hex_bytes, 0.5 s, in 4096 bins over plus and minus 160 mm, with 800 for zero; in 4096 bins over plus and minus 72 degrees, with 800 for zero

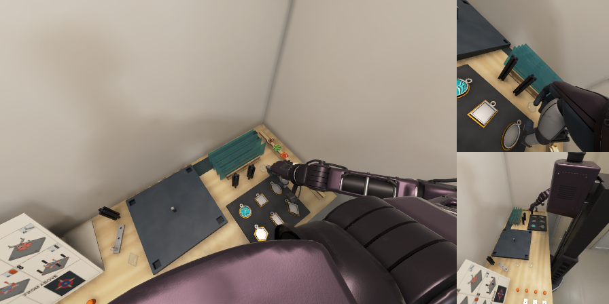R 168 604 260, 0 100 -1, -58 0 81, 18, tips 13 18 90, 14 59 90, 5 37 62, -8 34 55, -18 33 50. Base. Camera 1555, 0 85 53, 100 0 0

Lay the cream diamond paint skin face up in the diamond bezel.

2A98A07937FB801A8BC8980C7F880E80281280E7FB80080E8027F980E7FD80080E800800800
